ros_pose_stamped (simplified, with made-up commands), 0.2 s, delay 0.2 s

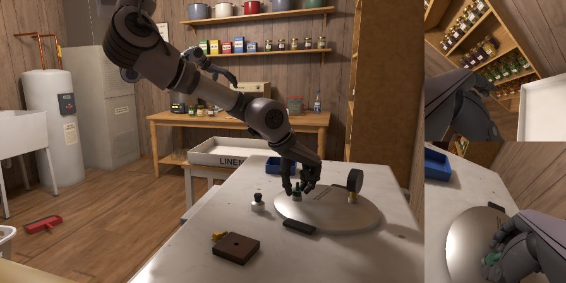R 307 -485 908, -1 0 -100, 100 2 -1, 28, tips 15 25 125, 22 68 125, 5 69 125, -11 40 66, -27 38 59. L 487 327 1105, 22 1 -98, -95 24 -21, 96, tips 15 12 123, 26 -105 124, 5 -106 125, -16 -106 122, -40 -102 103. Base. Camera -149 -1054 1210, 36 90 -24, 92 -38 -3
right_pose: {position: {x: 0.3069, y: -0.4846, z: 0.9085}, orientation: {x: -0.699, y: -0.715, z: 0.002, w: 0.002}}
right_gripper: {position: 0.0284}
right_thumb: {thumb_x: 0.0153, thumb_y: 0.0251, thumb_z: 0.1247}
right_index: {index_x: 0.0224, index_y: 0.0685, index_z: 0.1252}
right_middle: {middle_x: 0.0050, middle_y: 0.0687, middle_z: 0.1254}
right_ring: {ring_x: -0.0113, ring_y: 0.0400, ring_z: 0.0659}
right_little: {little_x: -0.0271, little_y: 0.0377, little_z: 0.0593}
left_pose: {position: {x: 0.4865, y: 0.3273, z: 1.1052}, orientation: {x: -0.615, y: 0.781, z: -0.066, w: 0.088}}
left_gripper: {position: 0.0960}
left_thumb: {thumb_x: 0.0150, thumb_y: 0.0120, thumb_z: 0.1231}
left_index: {index_x: 0.0259, index_y: -0.1054, index_z: 0.1244}
left_middle: {middle_x: 0.0050, middle_y: -0.1062, middle_z: 0.1253}
left_ring: {ring_x: -0.0161, ring_y: -0.1063, ring_z: 0.1217}
left_little: {little_x: -0.0397, little_y: -0.1020, little_z: 0.1032}
base: {forward: 0.0000, left: 0.0000, turn_left: 0.000}

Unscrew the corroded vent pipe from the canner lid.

right_pose: {position: {x: 0.3099, y: -0.4839, z: 0.9086}, orientation: {x: -0.885, y: -0.465, z: 0.003, w: -0.002}}
right_gripper: {position: 0.0282}
right_thumb: {thumb_x: 0.0149, thumb_y: 0.0254, thumb_z: 0.1243}
right_index: {index_x: 0.0225, index_y: 0.0683, index_z: 0.1259}
right_middle: {middle_x: 0.0050, middle_y: 0.0689, middle_z: 0.1254}
right_ring: {ring_x: -0.0114, ring_y: 0.0400, ring_z: 0.0660}
right_little: {little_x: -0.0274, little_y: 0.0379, little_z: 0.0591}
left_pose: {position: {x: 0.4868, y: 0.3273, z: 1.1053}, orientation: {x: -0.615, y: 0.781, z: -0.066, w: 0.088}}
